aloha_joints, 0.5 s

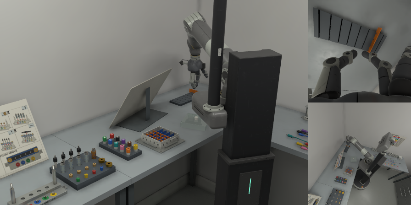R joints -15 60 -36 73 19 60 1, 751 -89 99, 8 -8 -99, 73 -68 11, 12, tips 0 -19 176, 30 125 157, 0 16 178, -30 125 157. Torso joints 857. Camera -1583 871 976, 89 -26 -37, -28 -96 1
[-0.266, 1.055, -0.634, 1.283, 0.326, 1.056, 0.025, 0.08, 0.000, -0.019, 0.176, 0.030, 0.125, 0.157, 0.000, 0.016, 0.178, -0.030, 0.125, 0.157, 0.857]

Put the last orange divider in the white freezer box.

[-0.158, 1.275, -0.698, 0.904, 0.308, 1.252, 0.284, 0.08, 0.000, -0.019, 0.175, 0.030, 0.124, 0.157, 0.000, 0.016, 0.178, -0.030, 0.125, 0.157, 0.857]
